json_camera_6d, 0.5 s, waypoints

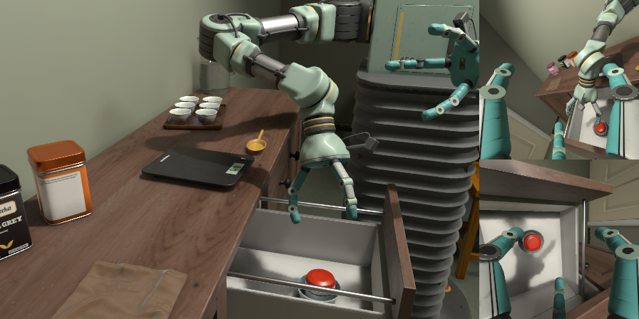R 176 100 780, 14 98 -11, -71 2 -70, 123, tips 0 -69 147, 60 35 147, -60 35 147. L 318 -159 735, -97 15 -17, -21 -32 92, 142, tips 0 82 147, 71 -41 147, -71 -41 147. Camera 1211, 0 -92 -39
{"right": {"position": [0.176, 0.100, 0.780], "rotation": [0.689, -0.174, -0.703, -0.712, 0.018, -0.702], "gripper": 0.123, "thumb": [0.000, -0.069, 0.147], "index": [0.060, 0.035, 0.147], "middle": [-0.060, 0.035, 0.147]}, "left": {"position": [0.318, -0.159, 0.735], "rotation": [-0.081, -0.935, -0.344, -0.215, -0.321, 0.923], "gripper": 0.142, "thumb": [0.000, 0.082, 0.147], "index": [0.071, -0.041, 0.147], "middle": [-0.071, -0.041, 0.147]}}

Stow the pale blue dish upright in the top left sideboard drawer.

{"right": {"position": [0.176, 0.055, 0.761], "rotation": [0.690, -0.173, -0.703, -0.711, 0.020, -0.703], "gripper": 0.122, "thumb": [0.000, -0.069, 0.147], "index": [0.059, 0.035, 0.146], "middle": [-0.060, 0.035, 0.147]}, "left": {"position": [0.318, -0.159, 0.735], "rotation": [-0.080, -0.936, -0.344, -0.215, -0.320, 0.923], "gripper": 0.142, "thumb": [0.000, 0.082, 0.147], "index": [0.071, -0.041, 0.147], "middle": [-0.071, -0.041, 0.147]}}
